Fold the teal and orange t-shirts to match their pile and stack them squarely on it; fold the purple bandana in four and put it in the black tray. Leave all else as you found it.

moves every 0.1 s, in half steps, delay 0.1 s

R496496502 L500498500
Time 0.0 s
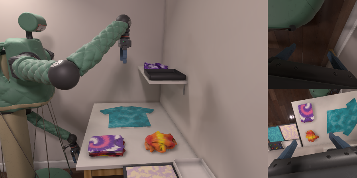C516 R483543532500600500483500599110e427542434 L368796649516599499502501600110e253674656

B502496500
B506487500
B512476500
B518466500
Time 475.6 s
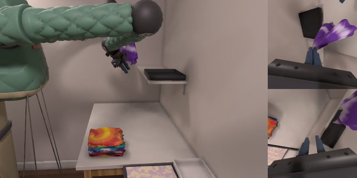C516 R489562554547579540538442572022e502492415 L492504594559579516420555523002e386503677

R491526487510500519500 L472514496481486508500
R491520491509500515500 L476512496482488505500
R493518490509500513500 L480512496484488505500
R495512492507500512500 L486506497488492505500
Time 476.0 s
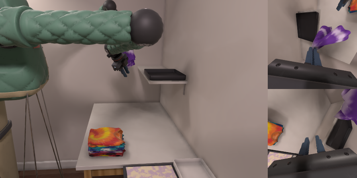C516 R488568552537581545545442568022e502499408 L487507594554584511416553507002e382504678

R497508492505500508500 L490504497492494503500
R498504494
hold
hold
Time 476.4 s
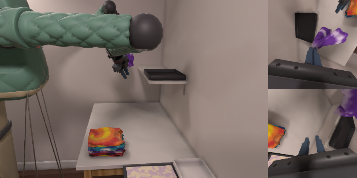C516 R488569551534582547547442567022e502502406 L486508594553585509415553503002e380504678

hold
hold
Re500528498
Re497562492
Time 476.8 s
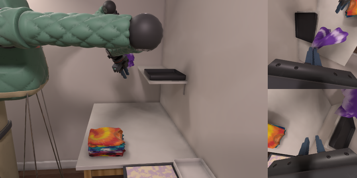C516 R487569551534582547547442567022e502504406 L486508594553584509415553503002e380504678

Re494582496
Re492582499
R498498498e490582499
Re488582499
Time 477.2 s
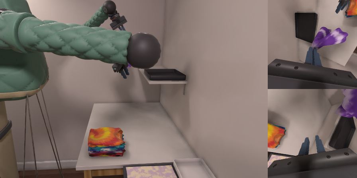C516 R488569551533582546547443567022e500520404 L487508594553584509415553503002e380504678

R498496498500500500500e486580501
Re484578503
Re481580508
Re479580508
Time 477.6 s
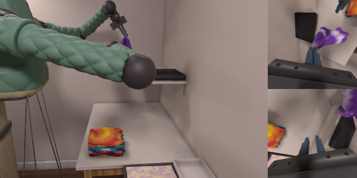C516 R488569551533582546547443567022e496537404 L486508594553584509415553503002e380504678

Re477578512
Re475578514
Re475572514
Re473572516
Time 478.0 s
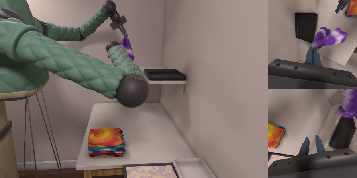C516 R488569551533582546547443567022e491553405 L486508594553584509415553503002e380505678

Re469572518
Re467572521
Re466568523
Re464568525
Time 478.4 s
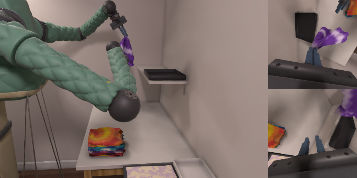C516 R487569551533582547547443567022e484568409 L486508594553584509415553503002e380504678

Re464566527
Re462566531
Re470550524
hold
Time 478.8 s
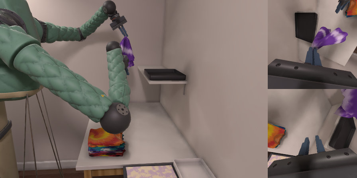C516 R487569551533582547547443567022e476581414 L486508594553584509415553503002e381505678

hold
hold
R498498496
hold
hold
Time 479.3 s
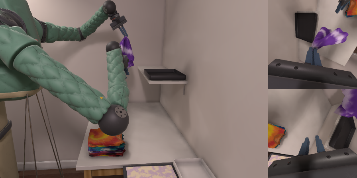C516 R488569551533582546547443567022e476581414 L486508594553584509415553503002e381505678

hold
hold
hold
hold
hold
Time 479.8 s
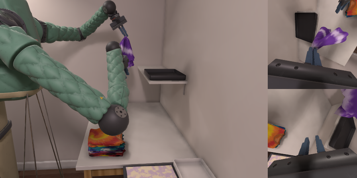C516 R487569551533582546547443567022e476581414 L486508594553584509415553503002e381505678

hold
hold
hold
hold
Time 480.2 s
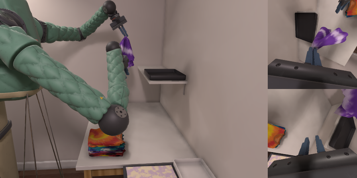C516 R488569551533582546547443567022e476581414 L486508594553584509415553503002e381505678

hold
hold
hold
hold
hold
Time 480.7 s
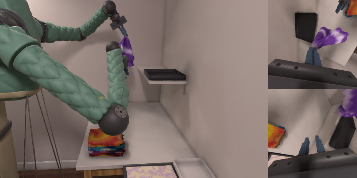C516 R488569551533582546547443567022e476581414 L486508594553584509415553503002e381505678

hold
hold
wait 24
R498498496504500502504 L498496496498502500500
R498498494506500504500 L498496494498504500500
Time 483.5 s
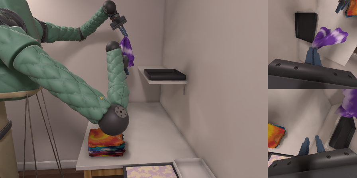C516 R488569551533582547548442566022e476582414 L486508594553585508415553504002e380505678

R498500494510502505500 L500494494500506500500
R498500494515502507500 L500492494500508500500
R497502492517502511500 L500492494500510500500
R497502492519502513500 L502490494500510500500
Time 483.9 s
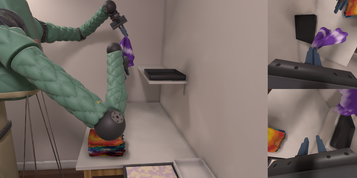C516 R487570550529579554552439560026e472586410 L487508594553585505415552509002e380505678

R497500492521504512500 L502490494500512500500
R498500494523504510500e463538483 L501490492500512500500
R496500494523502510500 L500490494500512500500
R496500494521502512500 L500490494500512500500
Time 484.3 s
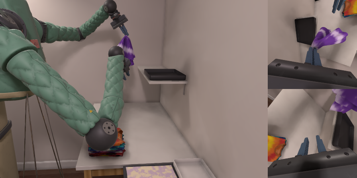C516 R487571550523571566559436549026e464594404 L488506593553585500416552516002e379505679

R498498496521504512500 L502492494500512500500
R498500496521504512500 L502492494500512500500
R498498496521502512500 L502492494500512500500
R498498496523502510500 L501490492500512500500
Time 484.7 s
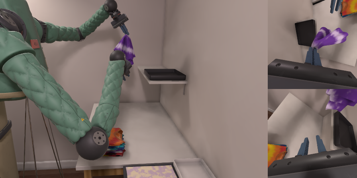C516 R487571549518562576566435537026e457600400 L488505593553585495418552524002e379505679

R496498498523502510500 L501490492500512500500e502496500
R496496498521504512500 L499490492500512498500e502498498
R498496498521504512500 L500490494500514500500e502504500
R496496498523502512500 L500494494500514500500
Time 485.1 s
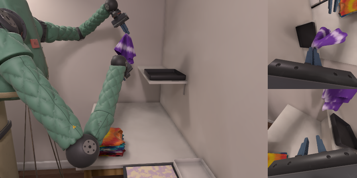C516 R487571549515551585573436525026e448606398 L489504591552585490421552532002e378504679

R498494498523502512500 L502490494500512500500
R498494498521504512500 L502492494500512500500
R498494498521504512500e463528509 L501490492500512500500
R496494500521502512500 L501490492500512500500
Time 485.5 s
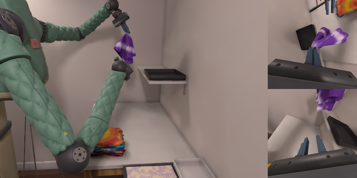C516 R487570549513538592579441514026e439612397 L490503591551585485424552539002e378504679

R496494500523502510500 L500490494500512500500
R498494498521504510500 L500492494500512498500
R498496496513502507500
L498494496502502500500
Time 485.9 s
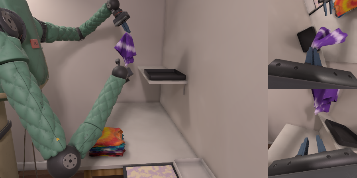C516 R487569550512526596584446504026e433616397 L490502590550584481428553544002e378505679

hold
hold
L498498496
hold
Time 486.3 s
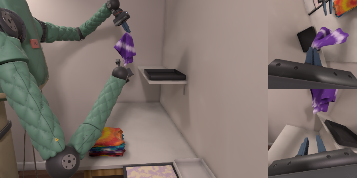C516 R487570550512526596584446504026e432616397 L490502590550585482428552545002e379504679

R496496498
L496498496
R496498498
hold
